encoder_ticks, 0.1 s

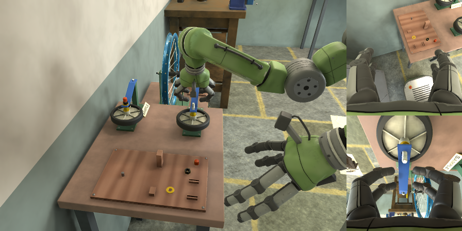R joints 1 -9 46 77 29 -142 41, 483 -305 871, 2 -41 -91, 100 7 -1, 34, tips 18 -25 131, 18 25 131, -18 25 131, -18 -25 131. L joints -14 -65 34 142 22 -77 108, 341 133 957, 69 -17 -70, -28 -96 -5, 126, tips 18 74 147, 18 -74 147, -18 -74 147, -18 74 147. Torso joints 705. Base. Camera 420 490 1333, 14 -82 -56, -99 -17 -1
2054,1945,2570,2921,2380,434,2511,34,18,-25,131,18,25,131,-18,25,131,-18,-25,131,1892,1305,2437,3665,2298,1168,3274,126,18,74,147,18,-74,147,-18,-74,147,-18,74,147,705,0,0,2048

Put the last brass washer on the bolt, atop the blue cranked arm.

2034,1923,2610,2946,2418,392,2466,33,18,-25,131,18,24,131,-18,25,131,-18,-25,131,1893,1305,2437,3665,2298,1168,3274,126,18,74,147,18,-74,147,-18,-74,147,-18,74,147,705,0,0,2048
